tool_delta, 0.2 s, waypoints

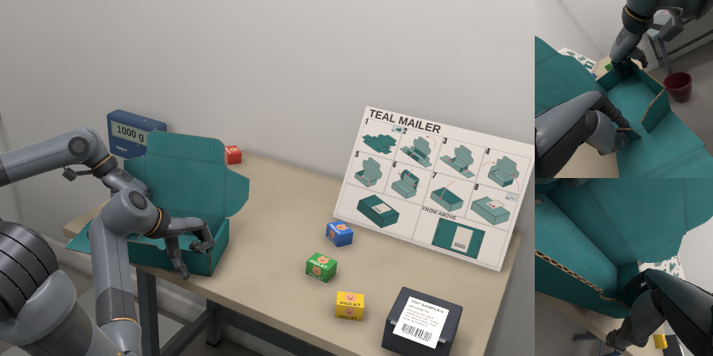R -112 764 1019, 42 90 -13, 57 -15 81, 47, tips 17 3 123, 28 91 125, 6 43 77, -13 40 67. L -283 763 1150, 4 100 -6, -98 5 18, 0, tips 10 -38 122, 23 -47 124, 6 -45 63, -14 -44 57. Base. Camera 801, 2 48 88, 100 -5 0

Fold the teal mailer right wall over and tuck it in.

R495505494499505491500t500500500i500501500m500499500r500500500 L498503517499505499500t511464481i497533477m500500500r500501499 B500500500
